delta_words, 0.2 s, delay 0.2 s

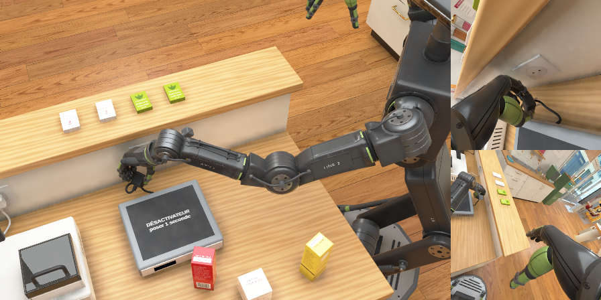R 265 702 1013, 0 100 0, -92 0 39, 96, tips 15 -12 123, 21 106 124, 4 106 125, -13 107 122, -28 104 102. L -251 1091 809, -16 97 -17, 80 2 -60, 30, tips 15 -26 124, 21 -72 125, 4 -70 126, -12 -64 122, -28 -66 109. Camera 2080, 0 77 64, 100 1 0

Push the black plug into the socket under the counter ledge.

R right 0 tipaway 0 L right 7 up 14 away 5 tipaway 13 ccw 11 close 15t504464484i499522493m500514495r500500500l500500500
